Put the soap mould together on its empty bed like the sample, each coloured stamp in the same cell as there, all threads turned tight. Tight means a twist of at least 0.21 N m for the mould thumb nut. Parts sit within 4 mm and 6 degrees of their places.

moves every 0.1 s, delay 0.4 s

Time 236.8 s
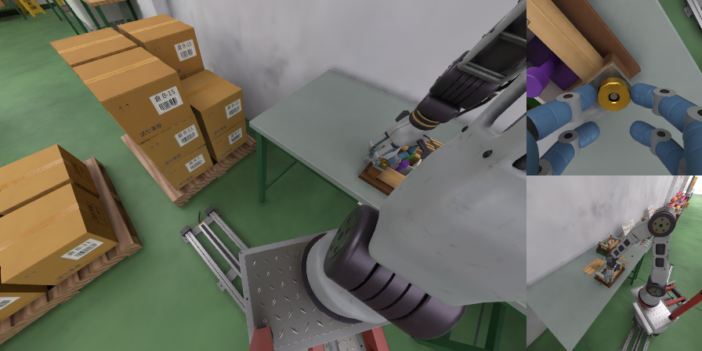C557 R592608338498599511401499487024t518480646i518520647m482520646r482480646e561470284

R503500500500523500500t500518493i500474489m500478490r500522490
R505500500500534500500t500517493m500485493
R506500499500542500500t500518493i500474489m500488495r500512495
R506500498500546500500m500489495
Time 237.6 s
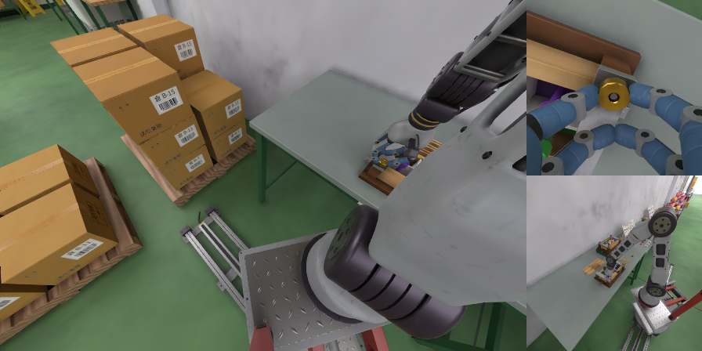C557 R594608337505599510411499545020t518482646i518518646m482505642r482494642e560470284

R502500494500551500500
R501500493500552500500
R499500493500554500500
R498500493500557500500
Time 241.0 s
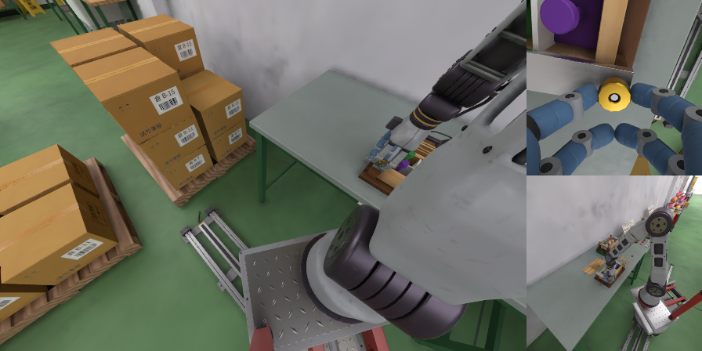C557 R589608336489599505451499413025t518480646i518521647m482508642r482492643e562470286

R503500493500442500500i500499500r500496501
R505500495500442500500
R507500496500442500500
R507500497500442500500m500501500r500499500
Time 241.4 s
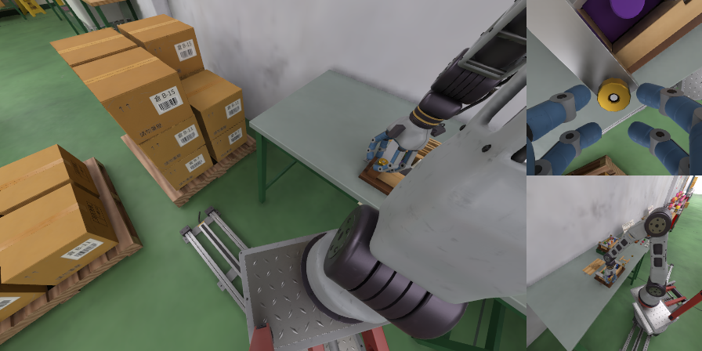C557 R588608332488599497524500403038t518473646i518527647m482521645r482479646e563471287

R507500498500443500500
R507500500500443500500
R508500502500442500500
R507500503500442500500
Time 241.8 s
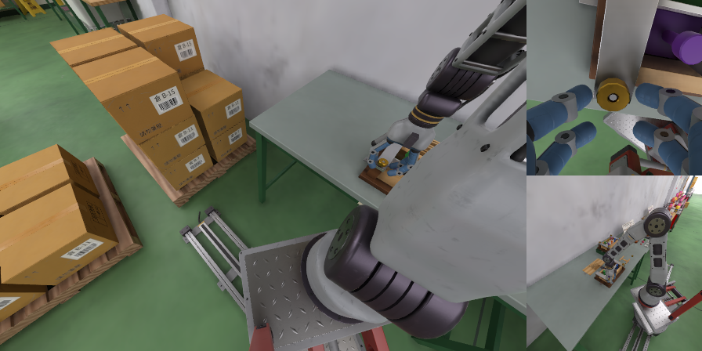C557 R591608330494599489590500456035t518474647i518526647m482524646r482475647e562471288

R506500505500442500500
R504500506500442500500
R503500507500442500500
R502500507500444500500
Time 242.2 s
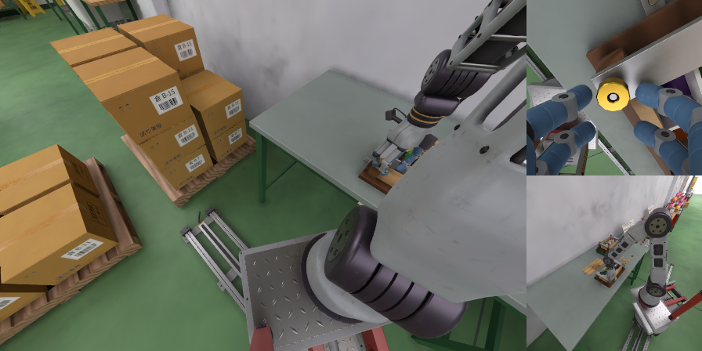C557 R595608330505599489586501550035t518475647i518526647m482525646r482475647e561471287

R501500507500447500500
R499500506500450500500
R498500506500452500500
R497500505500453500500
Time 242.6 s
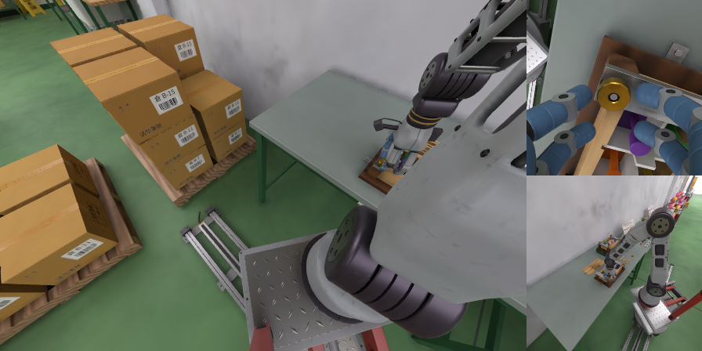C557 R596608332511599496527501596035t518475646i518526647m482525646r482475647e560470286

R496500505500453500500
R495500504500453500500
R495500503500454500500
R494500502500454500500
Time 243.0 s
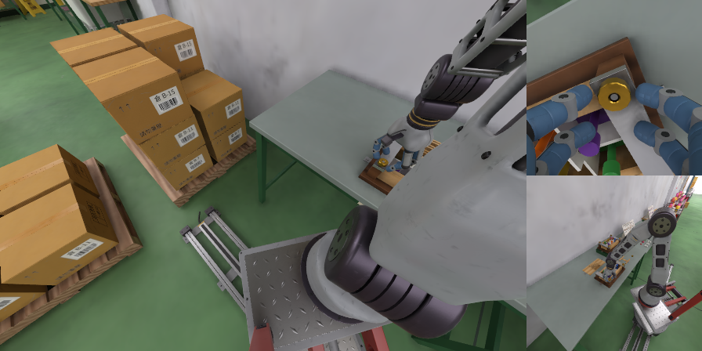C557 R596608335510599505453501588035t518475646i518526647m482525646r482475647e559470285

R494500502500453500500
R494500500500452500500
R494500499500450500500
R495500499500460500500
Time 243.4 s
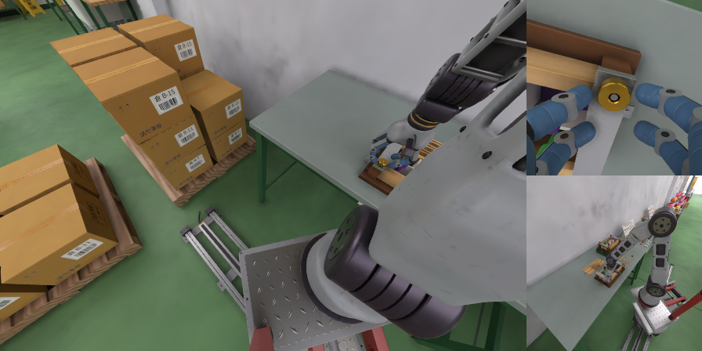C557 R594608337504599510407500538035t518475646i518526647m482525646r482475647e560470284

R497500499500481501500
R499500499500495501500
hold
hold
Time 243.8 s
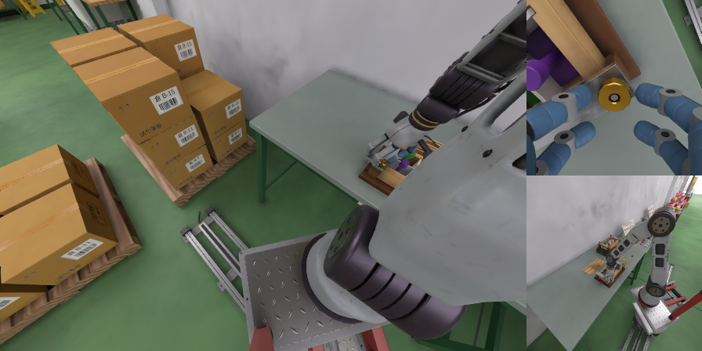C557 R591608337496599511405500467035t518475646i518526647m482525646r482475647e561470284

Rt500503500i500496500m500497500r500503500
R500500500500501500500t500507500i500493500m500494500r500507500
Rt500510500i500490500m500491500r500510500
R500500500500502500500t500503499i500496499m500496499r500505499
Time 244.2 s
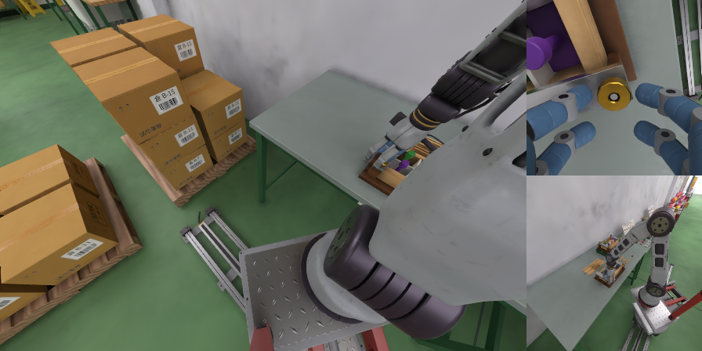C557 R590608337493599510413499451035t518475646i518526647m482525646r482475647e561470285

Rt500507497i500488496m500489497r500511496
R500500500500503500500t500513494i500479491m500483493r500517492
R502500501500511500500t500517493i500476489m500480491r500520491
R503500501500521500500t500518493i500475489m500484493r500516493
R505499501500533500500r500510496
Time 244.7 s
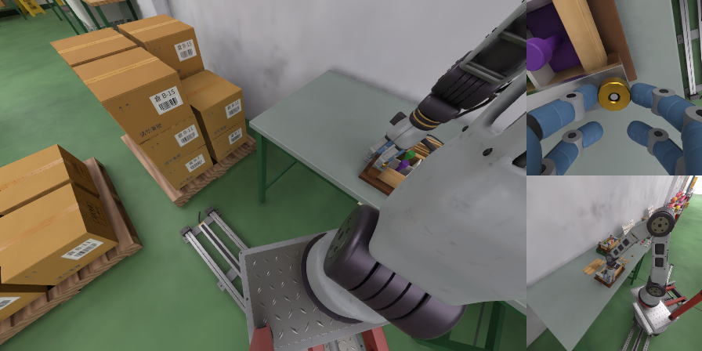C557 R590608337493599510412499453025t518480647i518521647m482518646r482483646e561470285

R506499500500542499500m500490496
R506500500500546500500
R506499499500547500500
R506499498499547500500
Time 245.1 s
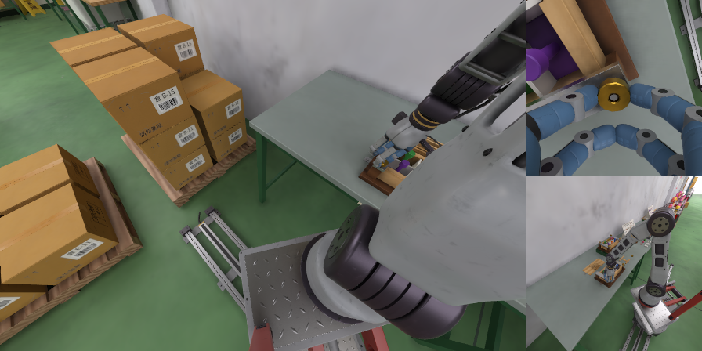C557 R591609337495599511405499469022t518481646i518519646m482506641r482495641e561470285

R505500497500546500500
R505499496500546500500
R504499495500547500500
R503500495500548500500
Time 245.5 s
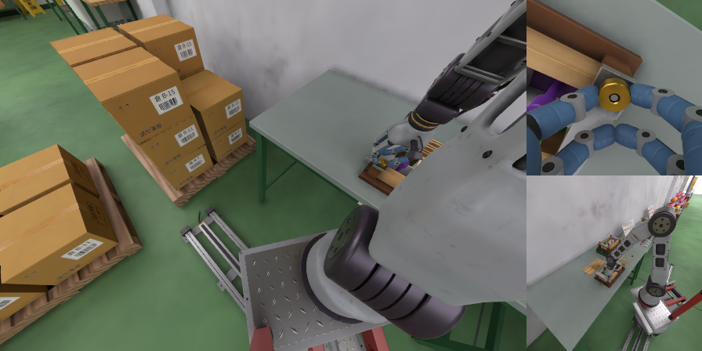C557 R594608337503599511406500534021t518482646i518519646m482506642r482495641e560470284

R502499494500549500500
R501499493500552500500
R500500493500555500500
R498500493500556500500
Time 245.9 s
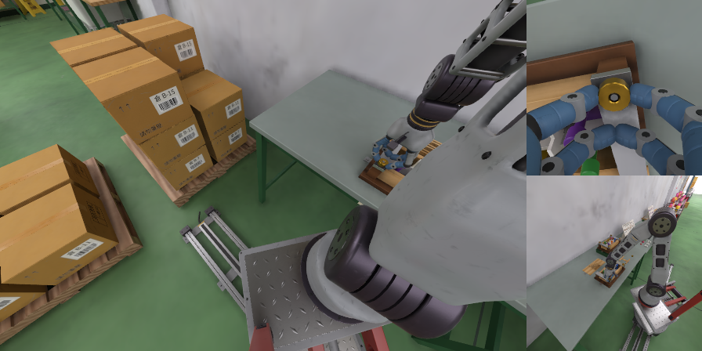C557 R596609335510599506449500586021t518482646i518519646m482506642r482495641e559470285

R497500494500557500500
R495499494500558500500
R494499495500558500500
R494500497500558500500
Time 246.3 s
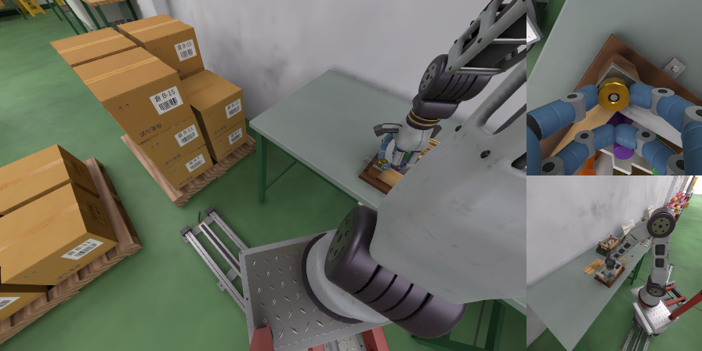C557 R596609332512599497523500597021t518482646i518519646m482506642r482495641e560470286

R493500499500558500500
R493500500501558500500
R493500501501558500500
R493499503500558500500
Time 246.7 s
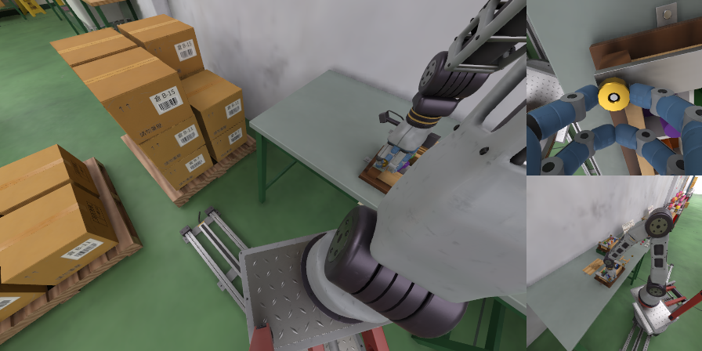C557 R594609330506599488589500546021t518482646i518519646m482506642r482495641e561471288

R494500505500558500500
R496500506500558500500
R497499507500558500500
R498500507501557500500
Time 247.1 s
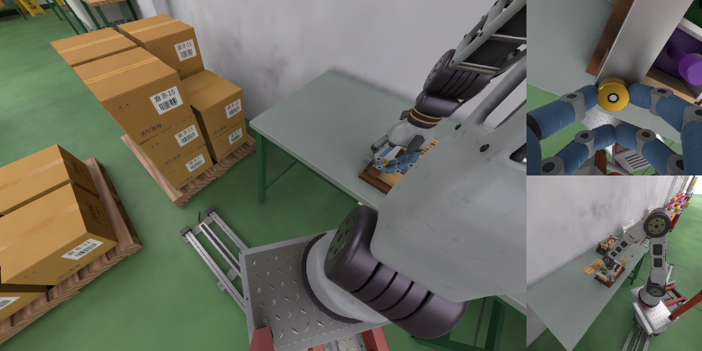C557 R590609330494599489588500452021t518481646i518518646m482506642r482495641e562471288

R500500508501557500500
R502499508500558500500
R503499507500552500500
R502500504500531500500
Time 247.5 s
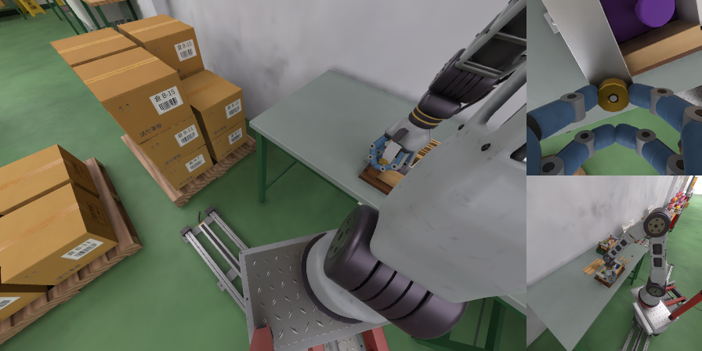C557 R588609332488599497520499402021t518482646i518519646m482506642r482495641e563471287

R501500501500511500500
hold
hold
R500499500500499500500t500512496i499483494m500493497r500507497
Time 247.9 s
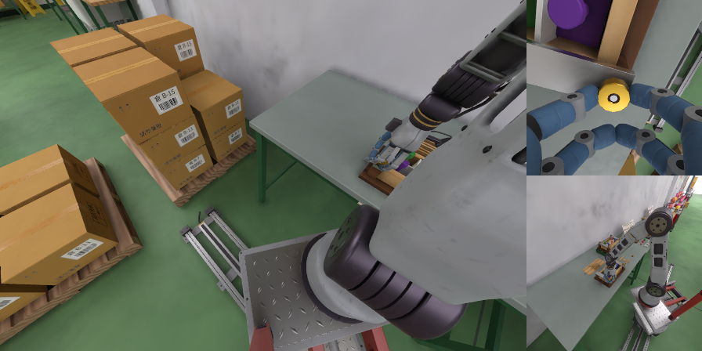C557 R589609335489599506450499413021t518482646i518519646m482506642r482495641e562471286

R500499500500498500500t500504499i500495499m500498499r500502499
Rt500499500i500501500m500501500r500499500
R500500500500497500500
R500500499500491500500t500499500m500501500r500499500
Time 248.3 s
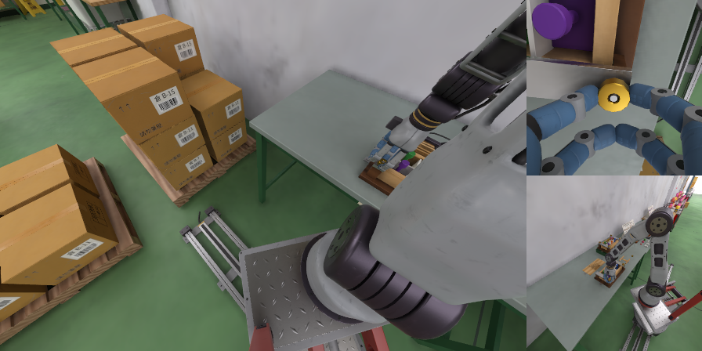C557 R589609336489599507442499419021t518482646i518519646m482506642r482495641e562470286

R499500498500483500500i500500499r500499500
R499500495500466500500t500497500i500502500m500503500r500497500
R499500494500451500500t500493500i500505500m500510502r500489502
R500500493500445500500m500513503r500486503
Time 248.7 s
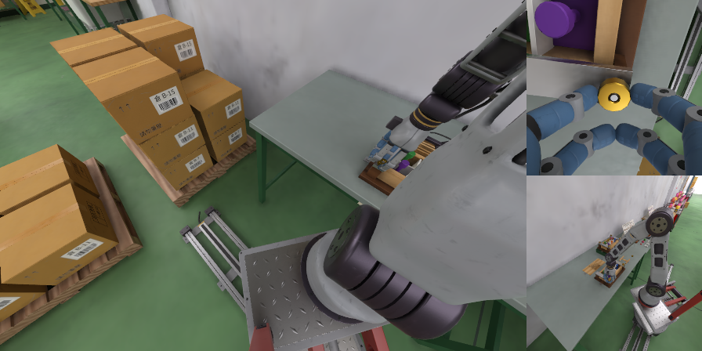C557 R589609336489599506446499416025t518480646i518521647m482508642r482493642e562470286

R501501492500443500500t500497500i500503500m500513503r500486504
R502501493500442500500t500501500m500509502
R503500494500443500500r500494502
R505500495500443500500m500503501
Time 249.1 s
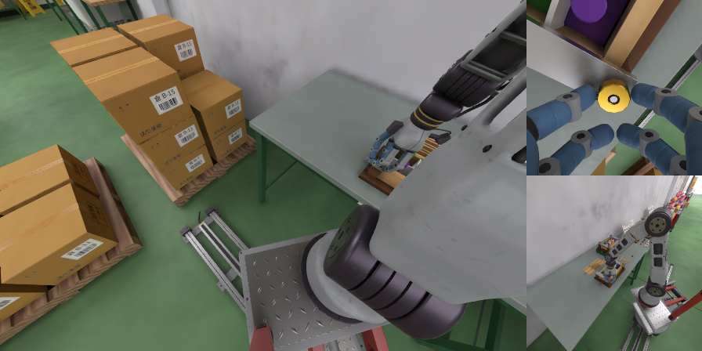C557 R589608334487599501489500401030t518477647i518523646m482511643r482490642e563471287

R506500496500443500500m500502501
R507500498500443500500
R507500499500443500500
R507500501500443500500
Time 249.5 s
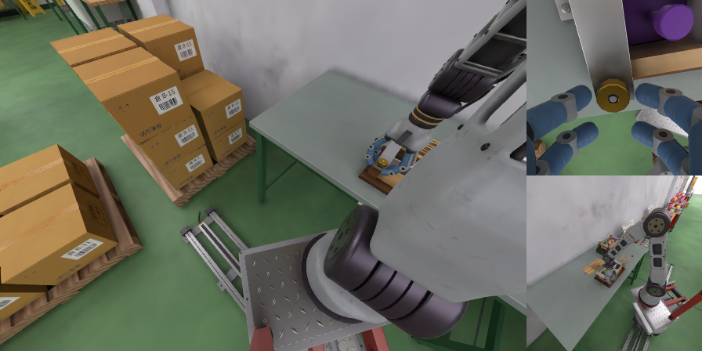C557 R589609330490599491568500427035t518474647i518526646m482523646r482477646e563471288

R507500502500443500500
R506500503500443500500
R505500505500443500500
R504500506500443500500
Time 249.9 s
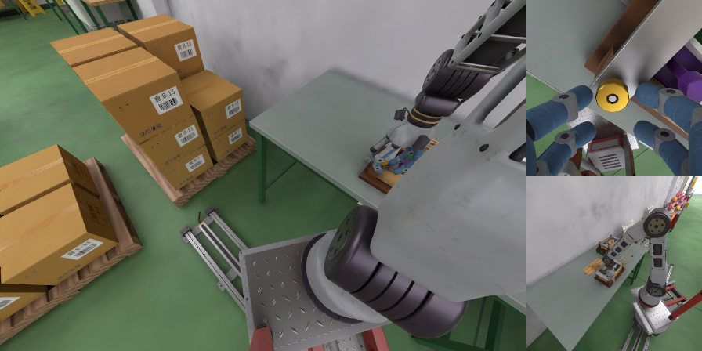C557 R593609329500599487600501504035t518475647i518526646m482525647r482475647e562471289

R503500507501443500500
R502499507501445500500
R500500506500447500500
R499500506500449500500
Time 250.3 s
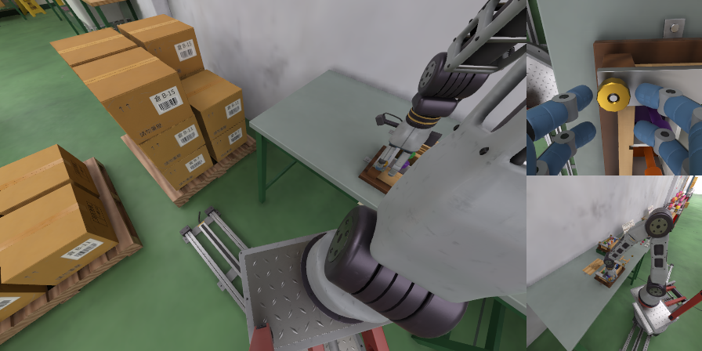C557 R596609331509599492562501579035t518475647i518526646m482525647r482475647e560471288

R498500505500451500500
R497500505500452500500
R496500505500453500500
R496500504500456500500
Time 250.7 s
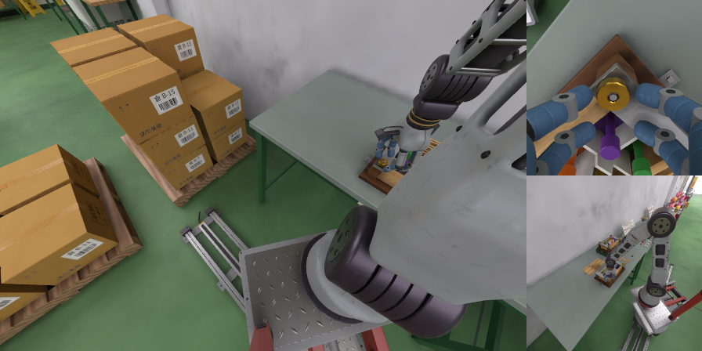C557 R596609334511599502484500599035t518475647i518526646m482525647r482475647e560470285

R497500502500471500500
hold
R500500500500498500500
hold
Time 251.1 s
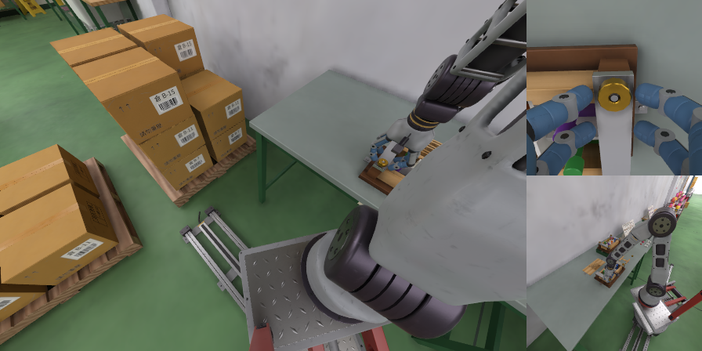C557 R595609337506599510418500557035t518475647i518526646m482525647r482475647e560470284

hold
Rt500501500i500499500m500499500r500501500
Rt500505500i500496500m500495500r500505500
R500500500500501500500t500508500i500492500m500492500r500508500
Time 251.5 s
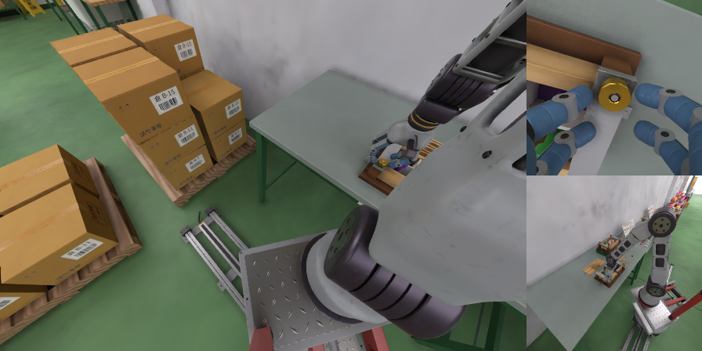C557 R594609337504599511409500541035t518475647i518526646m482525647r482475647e560470284

R500500500500502500500t500510500i500490500m500489500r500511500
Rt500505500i500490500m500495500r500505500
R500500500500503500500t500499500i500501500m500495500r500505500
R501500499500511500500t501509496i500488495m500491496r500509496
R502500498500520500500t501524489i500469485m500472485r500528485
R503500498500532500500t500535481i500455472m500460472r500540472
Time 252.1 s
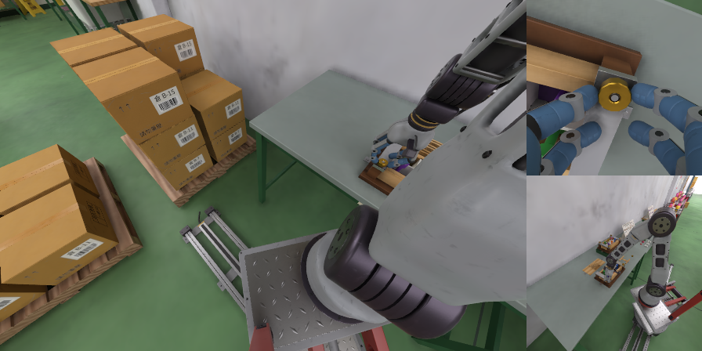C557 R594609337504599510410500543025t518480647i518521647m482519647r482482647e560470284

R504500497500541500500t500537478i500451466m500464472r500536472
R503500495500546500500m500465474r500534474
R503499495500548500500t500535479i500453468m500467476r500533476
R502499495500550500500t500534480i500454469m500468477r500532477
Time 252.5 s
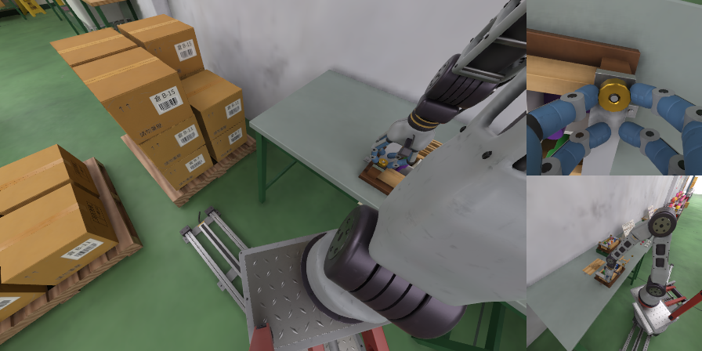C557 R595609337506599510418500557022t519482646i518520646m482507643r482493643e560470284

R500500494500553500500i500454470
R499499494500554500500
R498499494500555500500t501533481i500455471m500469478r500531478
R497500495500555500500
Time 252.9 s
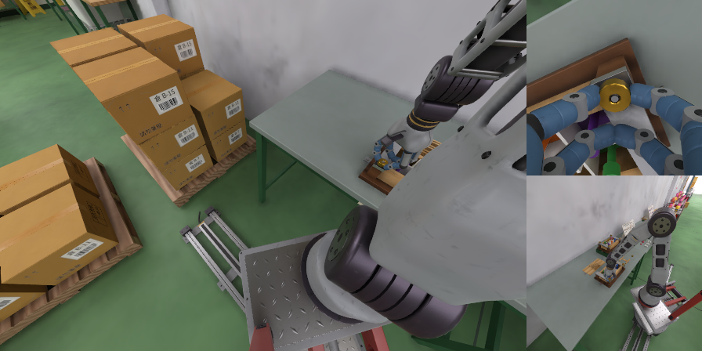C557 R596609334511599503470500595019t518483646i518519646m482505641r482495641e560470285

R496500496500555500500
R495499497500555500500
R494499498500555500500t500533481
R494500499500555500500
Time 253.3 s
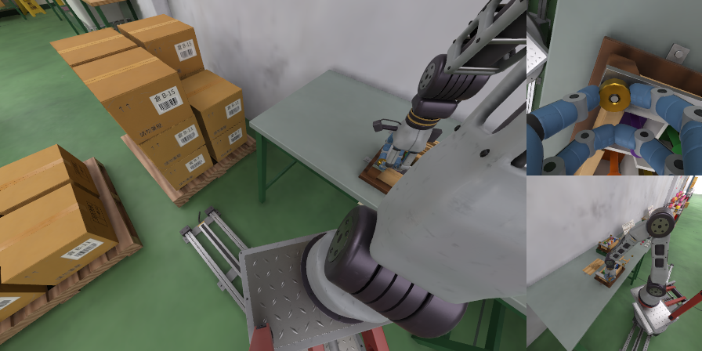C557 R596609331510599493556501583019t518483646i518519646m482505642r482495642e560471287

R494500501500555500500
R494500502501555500500i500456472m500469479
R494500503501556500500
R495500504500556501500
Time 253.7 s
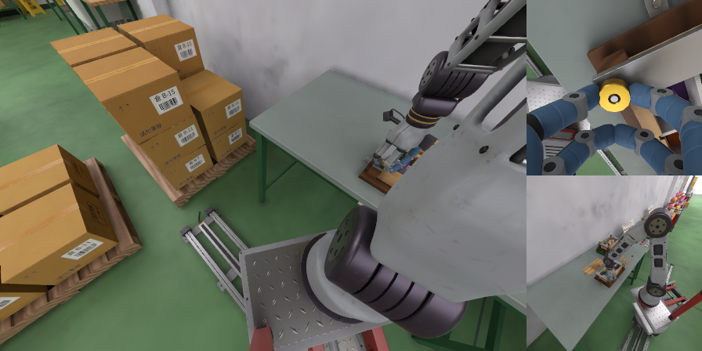C557 R593609329502599487599500516019t518483646i518518646m482505642r482495642e562471289

R496500505500555501500
R497499506500555500500t501532482i500457473m500470479r500530479
R498499506500556500500
R499500505500546500500
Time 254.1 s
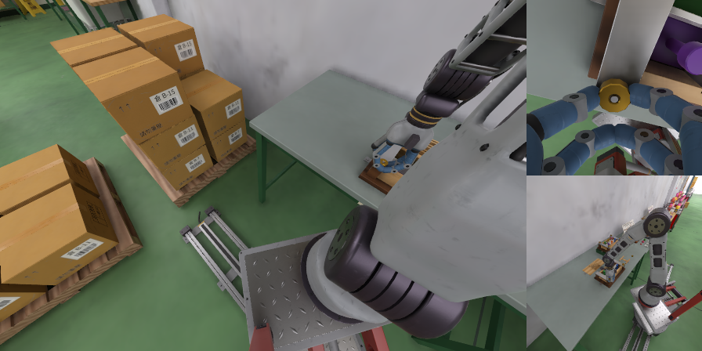C557 R590609330492599490579500439019t518483646i518518646m482505642r482495642e563471289

R500500503500525500500
hold
hold
Rt502527486i500464480m500475484r500525484
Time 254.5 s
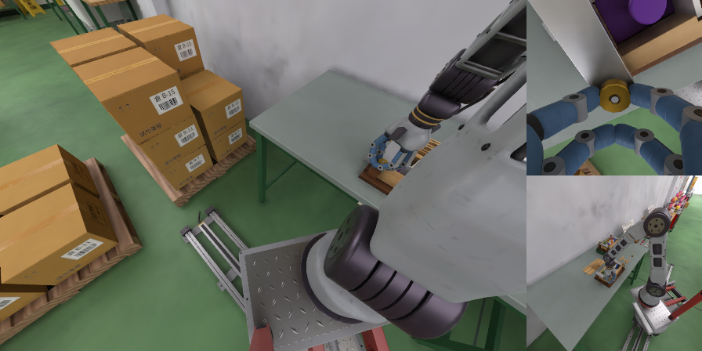C557 R588609333488599497521499402019t517483646i518518646m482505642r482495642e563471288

R500501500t501511496i500485495m500490495r500510495
Rt500499500i500500501m500500501r500501500
Rm500501500r500499500
Rt501499500i500500499
Ri500500499m500500499r500500499
R499500499t500498499i500502499m500502499r500499499
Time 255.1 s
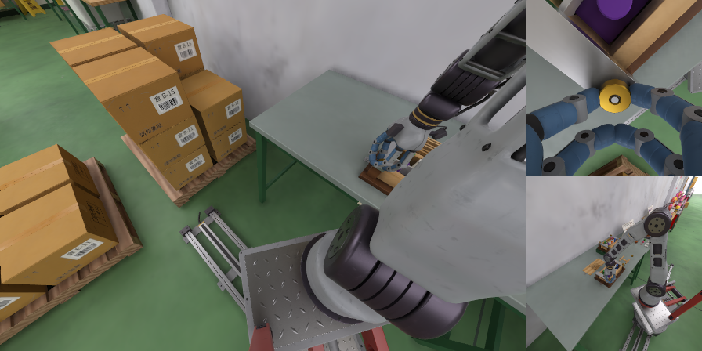C557 R588609334487599499501499400021t515482646i518519646m482505642r482495642e563471287

R500497499t501494499i500506500m500509501r500491501
R502494499500499500500t502490500i500510500m500517503r500484503
R505490497500496500500t502488500i500512500m500520504r500480504
R512486491500488500500t502492500i500508500m500517503r500483503
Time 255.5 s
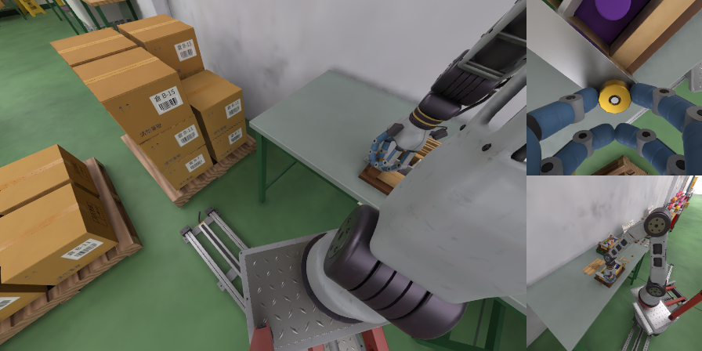C557 R588609334487599499499499400025t516480647i518521646m482507643r482493642e563471287

R521484485500480500500t501497500i500503500
R532487478500470500500m500506501r500494501
R539490473500463500500m500503500
R544493469500458500500
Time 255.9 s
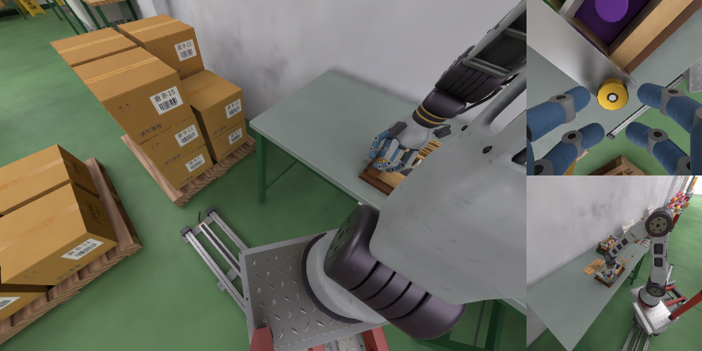C557 R589606333487599499502499400043t518471646i518529646m482521645r482480645e562470285

R546495466500455500500r500499500
R547498465500454499500
R547500464500454499500
R547502464499454499500
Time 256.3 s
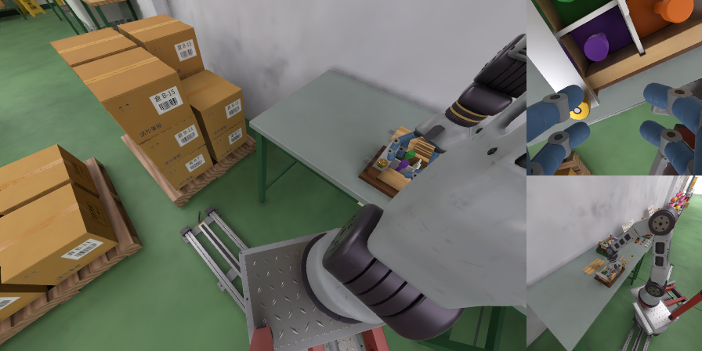C557 R602601324488599495543500410049t518468646i518533646m482531647r482469647e564470281

R546502464499454499500
R546504464500454499500
R546505463500454499500
R546506463499454499500
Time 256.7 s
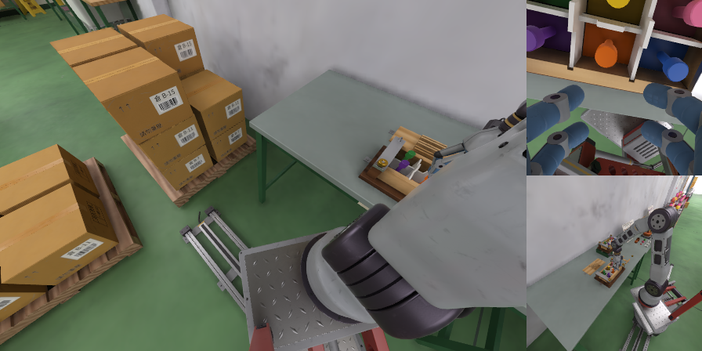C557 R622599309493599490590501456049t518468646i518532646m482532646r482468647e571471278

R545507463499454499500
R544508463500455499500
R543508464500456499500
R541509464500457499500
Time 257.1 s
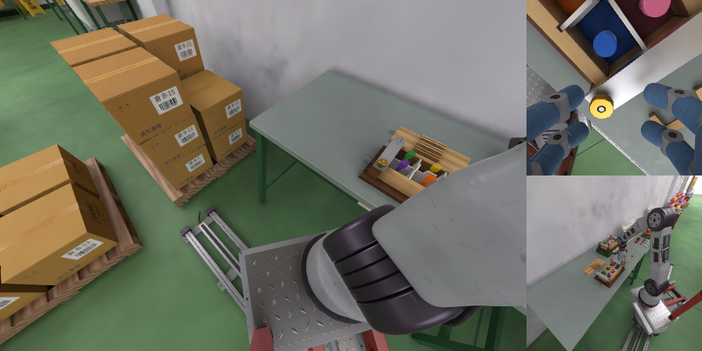C557 R645601291503599489595501532049t518468646i518532646m482532646r482468647e581473273

R540510465500458499500
R540512464499458499500
R541513464499457499500
R540515464500458500500
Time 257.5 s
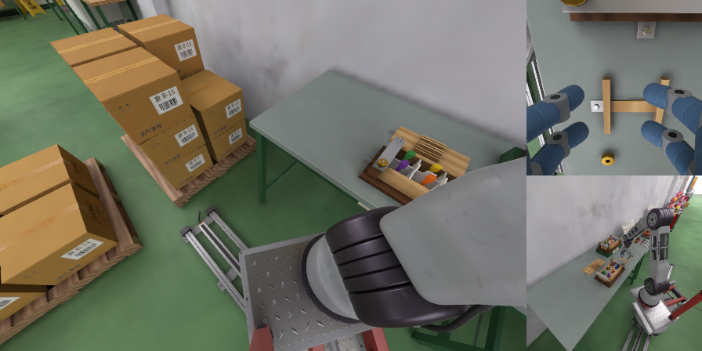C557 R662604277508599493561500579049t518468646i518532646m482532646r482468647e589476268

R538517465500460500500
R533519469500465499500
R526519475499472499500
R517517484499481499500
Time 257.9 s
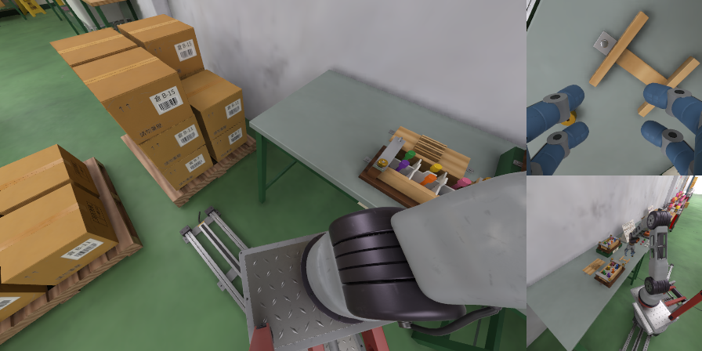C557 R680609262511599500503500600049t518468646i518532646m482532646r482468647e602483260

R509515492500489499500
R504510497
hold
hold
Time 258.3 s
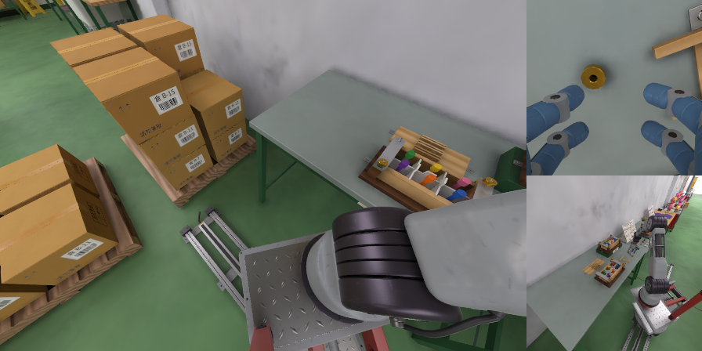C557 R694617249509599506453499588049t518468646i518532646m482532646r482468647e616494252

R500501500
R499507499500499500500t500503500i500497500m500496500r500504500
R499514499t500507500i500493500m500493500r500507500
R499517499t500510500i500490500m500490500r500510500
